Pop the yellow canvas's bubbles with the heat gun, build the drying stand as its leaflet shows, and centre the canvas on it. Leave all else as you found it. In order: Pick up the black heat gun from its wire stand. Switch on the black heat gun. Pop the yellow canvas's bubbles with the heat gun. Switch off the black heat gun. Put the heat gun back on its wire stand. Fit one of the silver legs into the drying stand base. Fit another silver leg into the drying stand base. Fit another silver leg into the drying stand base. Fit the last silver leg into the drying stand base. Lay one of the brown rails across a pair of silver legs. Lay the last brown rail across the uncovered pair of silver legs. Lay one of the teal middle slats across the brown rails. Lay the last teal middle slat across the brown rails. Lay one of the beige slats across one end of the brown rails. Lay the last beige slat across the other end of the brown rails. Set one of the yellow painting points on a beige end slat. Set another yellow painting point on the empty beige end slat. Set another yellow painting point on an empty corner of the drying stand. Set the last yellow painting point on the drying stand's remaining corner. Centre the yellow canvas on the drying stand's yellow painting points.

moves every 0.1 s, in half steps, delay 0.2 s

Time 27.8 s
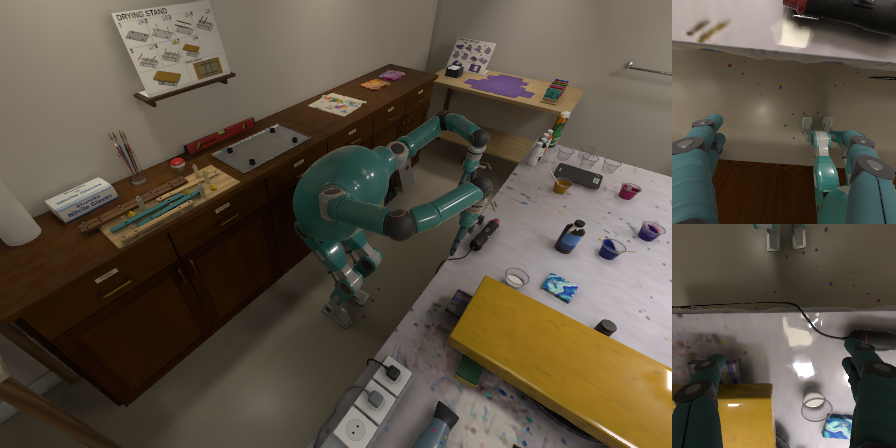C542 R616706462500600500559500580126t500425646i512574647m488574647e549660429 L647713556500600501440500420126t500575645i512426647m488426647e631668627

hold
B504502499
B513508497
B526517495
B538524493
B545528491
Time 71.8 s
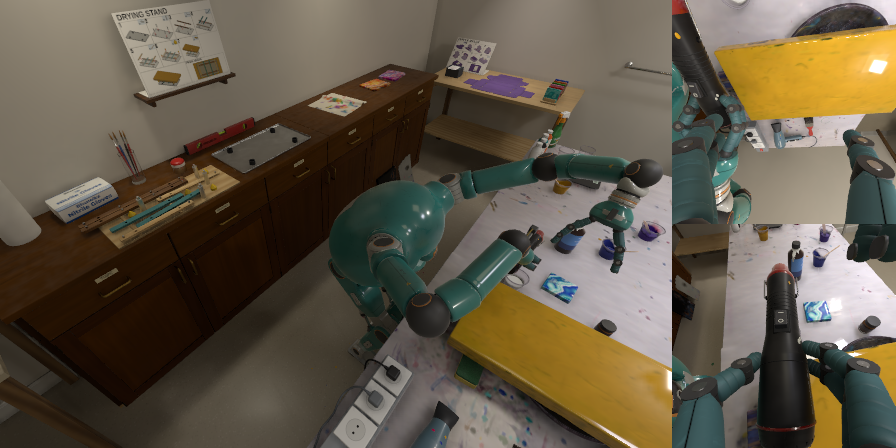C542 R642682421552571548567500426041t500469645i512526646m488528647e552652349 L667664407464586465568499426126t500575645i512426646m488426647e682646494

L473538518499500502500
L490530506
L498522501
R500498500 L498520499
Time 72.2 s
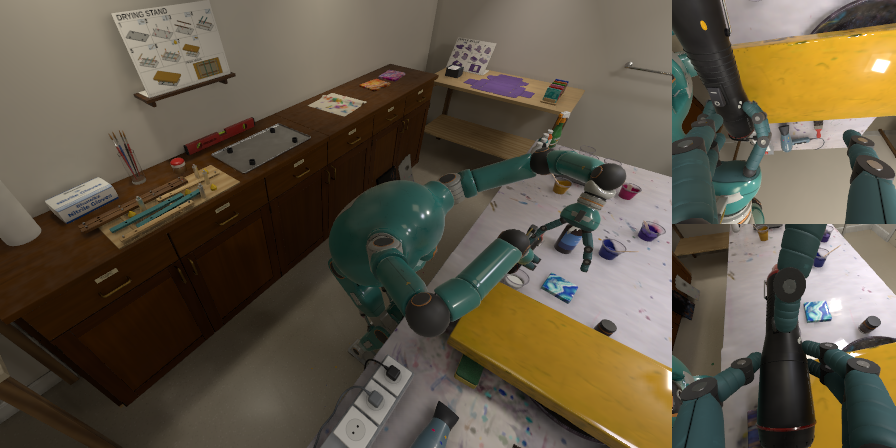C542 R642682421552571548567500426041t500469645i512526646m488528647e552652349 L660671411464586464568498427126t500575645i512426646m488426647e685649502

L500516500
L500510500
L502504501
L500502500
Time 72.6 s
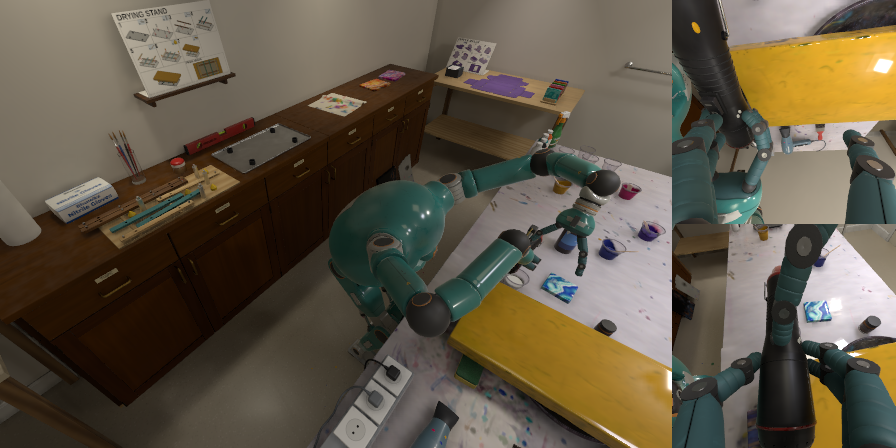C542 R642682421552571548567500426041t500469645i512526646m488528647e552652349 L659674411463586465568499427126t500575645i512425646m488426647e686650502

L501500498
L508484492
Ri500480494m500478493 L515470483i500502501
L516464479i500501500
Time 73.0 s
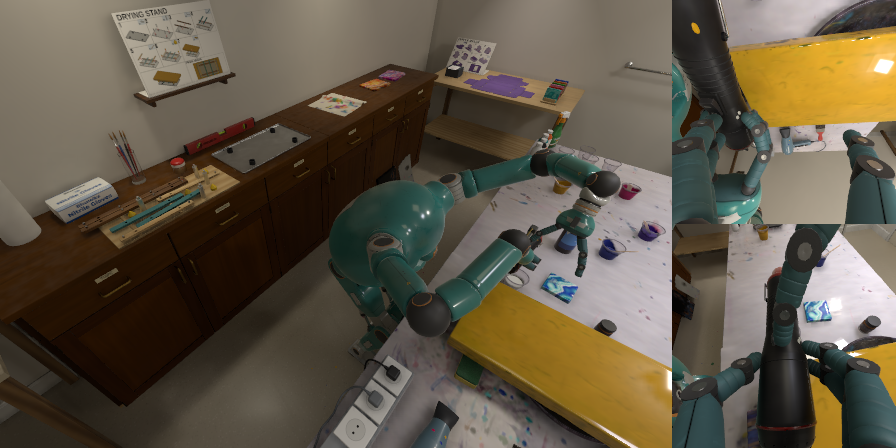C542 R643682421552571548567500426041t500469645i512526646m488528647e552652349 L660673411463586465568499427126t500575645i512425646m488426647e686650501

L515468481
L511480490
hold
hold
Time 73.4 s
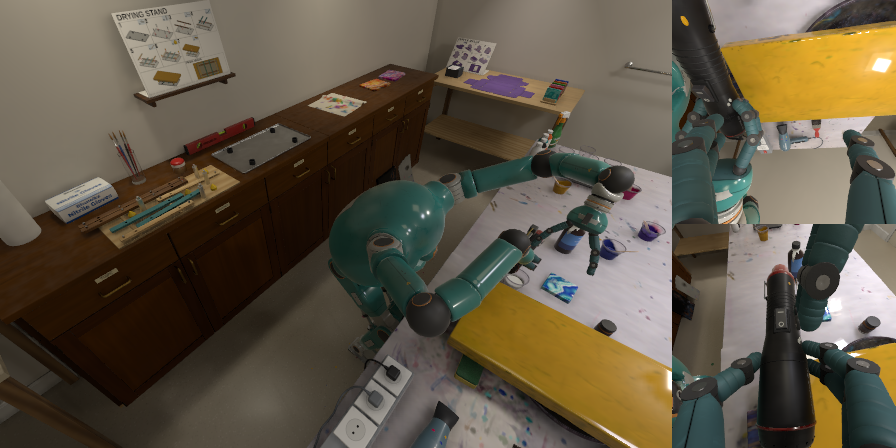C542 R642682421552571548567500426041t500469645i512526646m488528647e552652349 L663667407463586465568499426126t500575645i512427646m488426647e684648496

hold
B499502500
B495507500
B489514500
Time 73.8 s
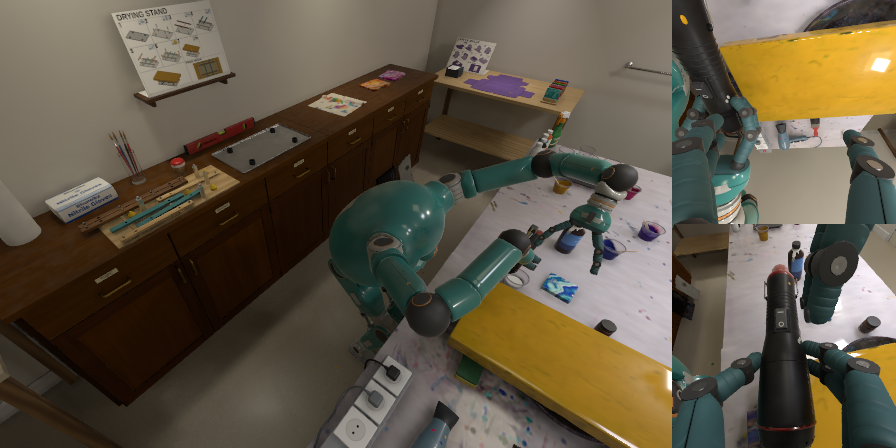C542 R642682421552570548567500426041t500469645i512526646m488528647e552652349 L664667407463586465568499426126t500575645i512426646m488426647e684647496

B484521500
B480527499
B478530499
B476532499
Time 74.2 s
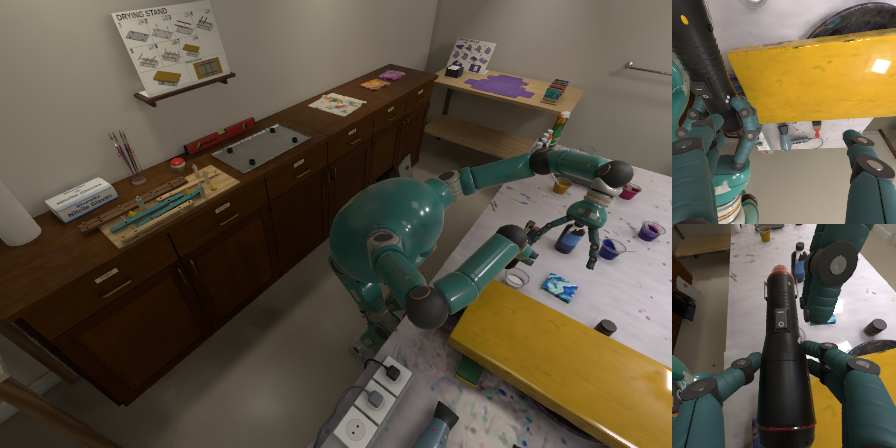C542 R643682431552570548567500426041t500469645i512526646m488528647e552652360 L664667418463586465568499426126t500575645i512426646m488426647e684647507

B476532500
B477531500
B480527500
B484522499
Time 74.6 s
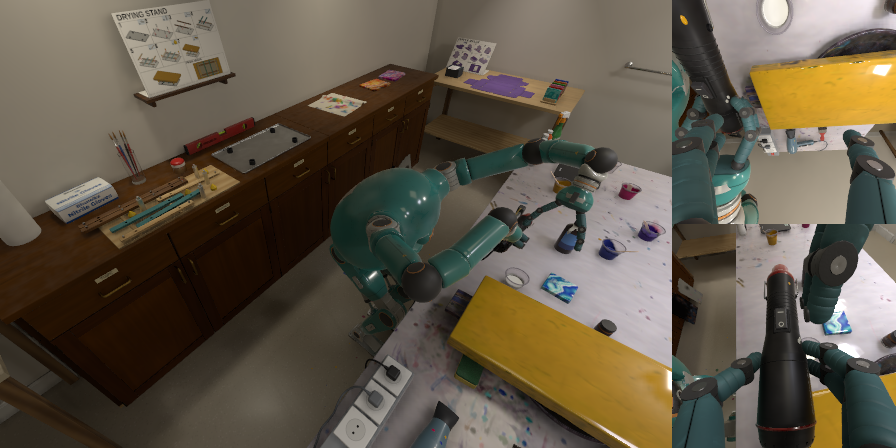C542 R644682447552571548567500426041t500469645i512526646m488528647e553652377 L665667433463586465568498426126t500575645i512426646m488426647e685647524

L499500496 B489516499
B494509500
hold
hold
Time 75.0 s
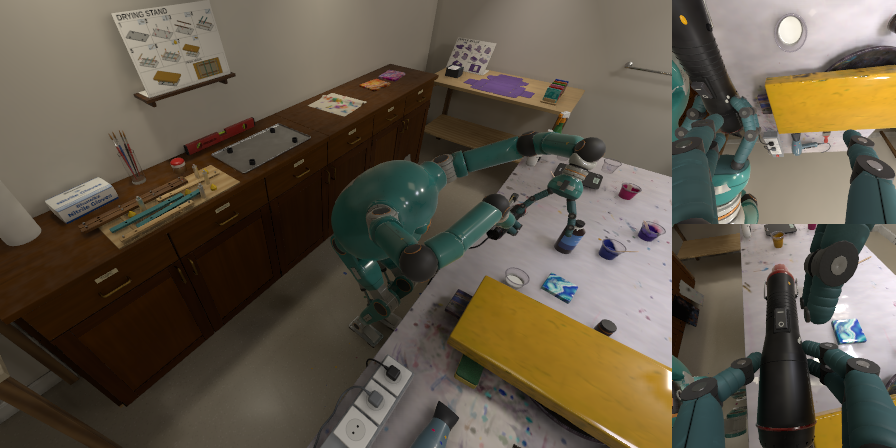C542 R644682458552571548567500426041t500469645i512526646m488528647e554652387 L665667444463586464567498426126t500575645i512426646m488426647e686647533

hold
hold
hold
hold
